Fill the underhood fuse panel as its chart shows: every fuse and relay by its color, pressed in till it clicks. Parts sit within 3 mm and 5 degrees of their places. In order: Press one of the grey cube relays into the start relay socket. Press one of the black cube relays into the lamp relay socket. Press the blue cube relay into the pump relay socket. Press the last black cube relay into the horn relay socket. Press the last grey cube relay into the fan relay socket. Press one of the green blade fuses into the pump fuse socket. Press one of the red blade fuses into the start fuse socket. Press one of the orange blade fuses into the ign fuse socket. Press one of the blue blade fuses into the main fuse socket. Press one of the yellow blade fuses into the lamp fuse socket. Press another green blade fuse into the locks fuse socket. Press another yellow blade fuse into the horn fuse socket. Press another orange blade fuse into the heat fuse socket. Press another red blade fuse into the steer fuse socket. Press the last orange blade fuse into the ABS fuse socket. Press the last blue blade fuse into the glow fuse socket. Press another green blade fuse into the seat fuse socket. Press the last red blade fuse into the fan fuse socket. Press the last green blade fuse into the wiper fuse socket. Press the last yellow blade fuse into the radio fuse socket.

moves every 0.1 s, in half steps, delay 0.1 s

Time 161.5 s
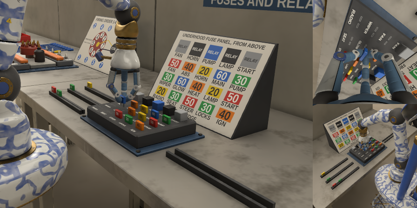C517 R481572500496600496580505559004t500487646i506506644m494506643e430466458

R501512498
R500512500
R499512502
R500508500
hold
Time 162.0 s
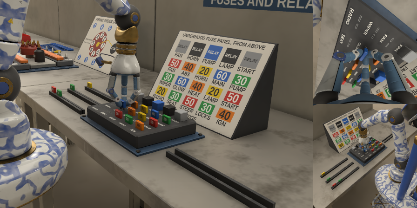C517 R481574500496600496580505559004t500487646i506506643m494506643e432467459

hold
R500510500t500518490i483487487m516487487
R500518500t500522487i479485482m521485483
R500522500t500523486i478484481m521485482
R500524500m522485481
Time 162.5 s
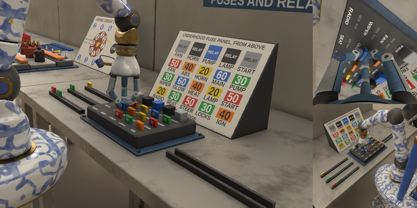C517 R481576500496600497580505559003t500487645i505506643m495506643e432467460

R500520500
R500512500m521485482
R500504500i478484481
R500498500
R500498500
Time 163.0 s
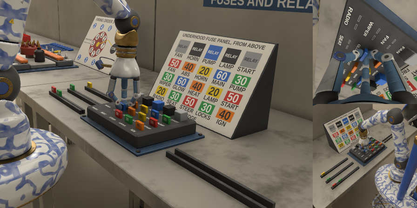C517 R481577500496600496580505559003t500487645i505506643m495506643e432467460

R500498500
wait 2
Rt500512494i488491492m512492492
R500500500t500500499i499500500m501500500
Rt500499500i501500500m499500500
Rt500499500i501501500m499501500
Rt500499499i501501499m499501499
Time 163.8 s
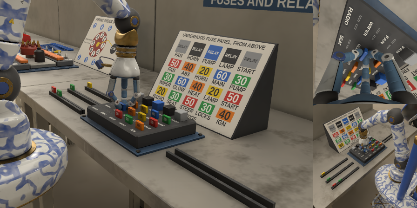C517 R481577500496600496580505559009t500484646i507508644m493508644e432467460

Rt500498499i502501499m498501499
R500496500t500492500i509503501m491503501
R500490500t500492501i510503502m490503502
R500476500t500495502i510503503m490503503
R495462504
R476456522i504501501m496501501
